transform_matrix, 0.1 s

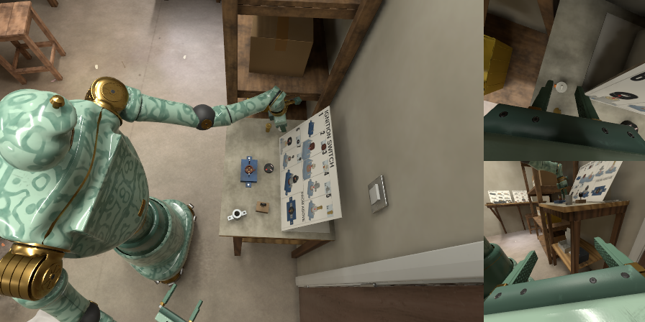R 336 -251 747, 32 94 -7, 94 -30 18, 110. L 606 498 849, 29 6 -95, 22 -98 0, 43. Base. Camera 520 -195 1939, -5 41 -91, 99 17 2
right matrix: -0.150 0.935 0.320 0.336 0.124 -0.304 0.945 -0.251 0.981 0.181 -0.070 0.747; gripper: 0.110
left matrix: 0.932 0.218 0.291 0.606 0.209 -0.976 0.061 0.498 0.298 0.004 -0.955 0.849; gripper: 0.043
base: 0.000 0.000 0.000

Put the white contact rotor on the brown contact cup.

right matrix: -0.151 0.935 0.320 0.336 0.124 -0.304 0.945 -0.251 0.981 0.182 -0.070 0.747
left matrix: 0.931 0.215 0.295 0.606 0.205 -0.977 0.067 0.499 0.302 -0.002 -0.953 0.846
